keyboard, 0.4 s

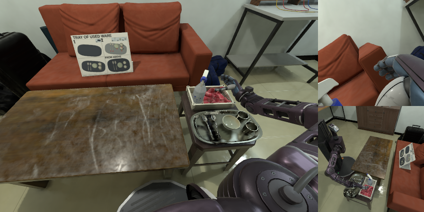R 321 400 516, -82 21 53, 51 -13 85, 81, tips 12 -18 99, 18 96 100, 3 97 101, -11 98 98, -23 95 80. Base. Head -24 49. Camera 571, 0 75 66, 100 0 0

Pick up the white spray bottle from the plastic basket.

> a17 r7 s11 q5 j12
